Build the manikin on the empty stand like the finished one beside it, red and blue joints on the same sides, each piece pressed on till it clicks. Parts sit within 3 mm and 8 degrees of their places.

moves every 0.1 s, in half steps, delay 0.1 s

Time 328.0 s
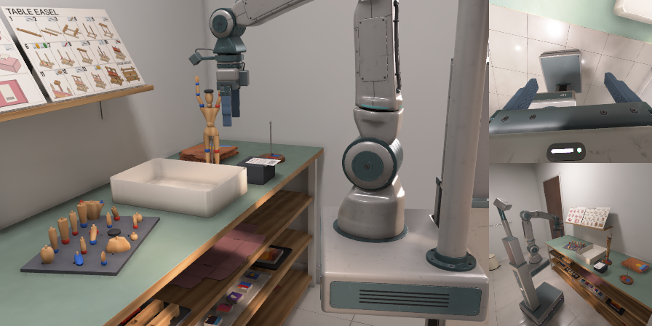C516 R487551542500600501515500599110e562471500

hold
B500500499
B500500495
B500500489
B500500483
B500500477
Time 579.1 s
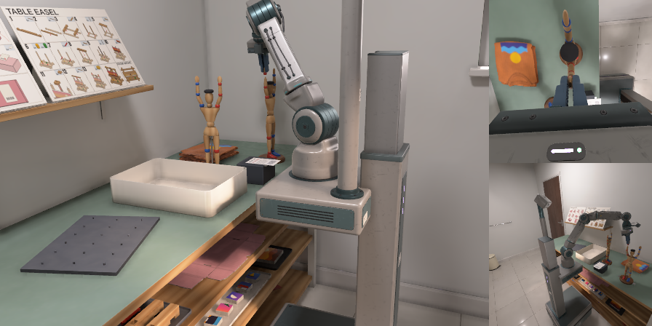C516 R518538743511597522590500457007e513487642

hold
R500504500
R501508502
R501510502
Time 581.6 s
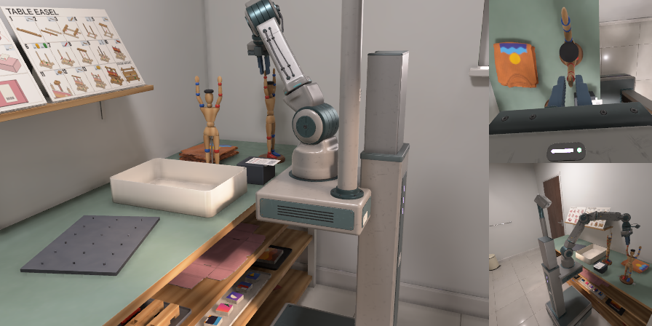C516 R518539743511597522590500456016e512487642

R493432486500500500540
R486422471500500500534
R480424459
R478440455
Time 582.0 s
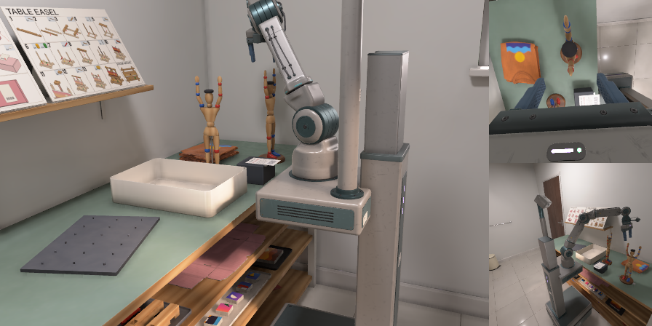C516 R516526740511597522590500456090e514486640

R481460460
R490480478
R497494493
hold
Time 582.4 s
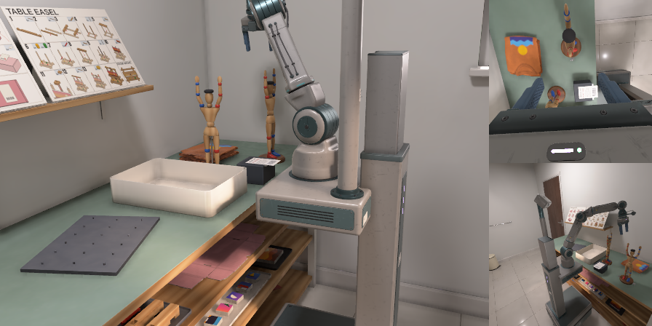C516 R513516732511597523590500456090e516482635

hold
hold
hold
hold
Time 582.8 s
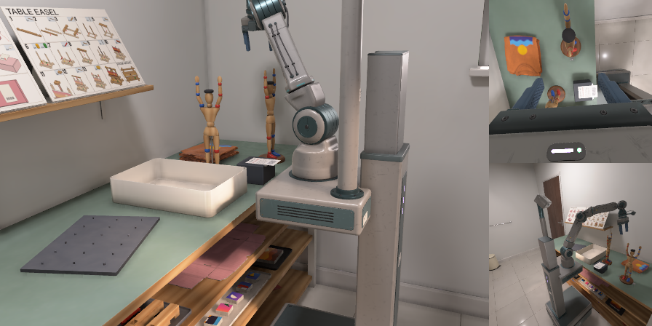C516 R513516732511597522590500456090e516482635

hold
hold
hold
hold
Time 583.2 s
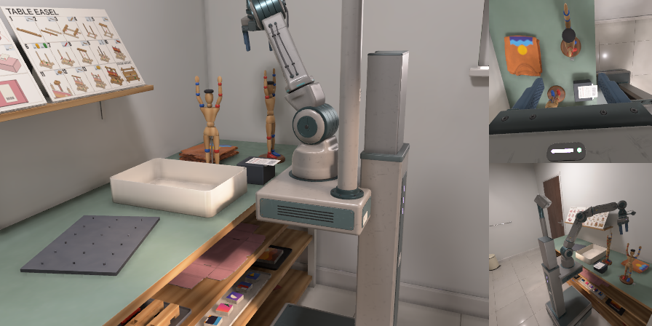C516 R513516732511597522590500456090e516482635

done
